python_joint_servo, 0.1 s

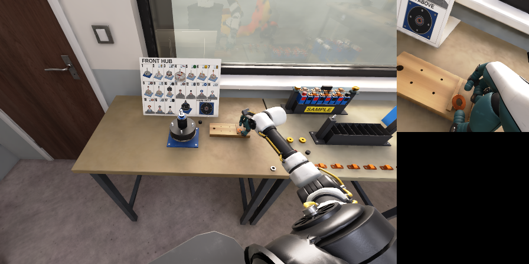R joints 10 44 83 43 -53 30, 506 -503 30, 16 29 -95, 88 -47 0, 21, tips 16 22 107, 17 72 108, 6 43 74, -9 40 66, -21 39 60. Torso joints 400. Base. Head -27 46. Camera 68 -43 653, 61 -31 -73, -45 -89 0
arm.servo_j([0.174, 0.765, 1.448, 0.751, -0.927, 0.518])
arm.gripper.move(0.021)
arm.move_thumb(0.016, 0.022, 0.107)
arm.move_index(0.017, 0.072, 0.108)
arm.move_middle(0.006, 0.043, 0.074)
arm.move_ring(-0.009, 0.040, 0.066)
arm.move_little(-0.021, 0.039, 0.060)
torso.move(0.400)
base.move(0.000, 0.000, 0.000)
head.move(-0.472, 0.804)

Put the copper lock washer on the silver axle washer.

arm.servo_j([0.166, 0.750, 1.427, 0.762, -0.888, 0.527])
arm.move_thumb(0.017, 0.022, 0.106)
arm.move_little(-0.021, 0.039, 0.059)
